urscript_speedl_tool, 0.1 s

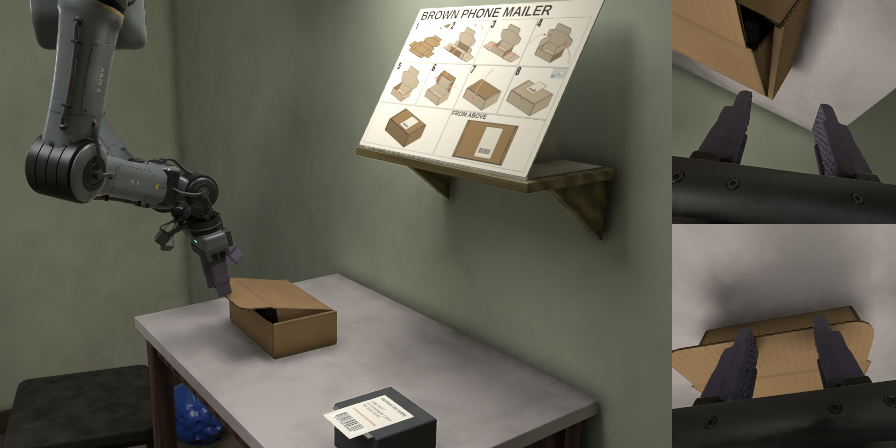R -244 488 1357, 15 98 9, -51 0 86, 50. L -238 477 1513, 67 74 7, -46 34 82, 56. Base. Camera 616, 0 25 97, 100 0 0

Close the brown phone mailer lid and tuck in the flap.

speedl(in_tool([0.027, -0.002, 0.074, 0.00, 0.00, 0.00]), a=5) # right
rq_move(118) # right
speedl(in_tool([-0.083, -0.076, 0.090, 0.19, 0.88, -0.13]), a=5) # left
rq_move(17) # left
set_base([0.000, 0.000, 0.00])
